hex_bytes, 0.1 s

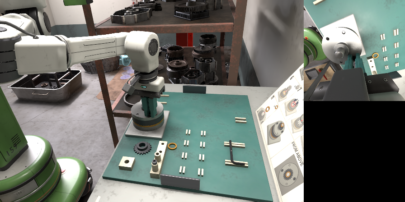R -38 410 609, 1 100 1, 92 0 -39, 11. Base. Camera 507, -4 52 85, 100 8 0

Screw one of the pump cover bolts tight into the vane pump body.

80C8008027FE803AADFFF800800800
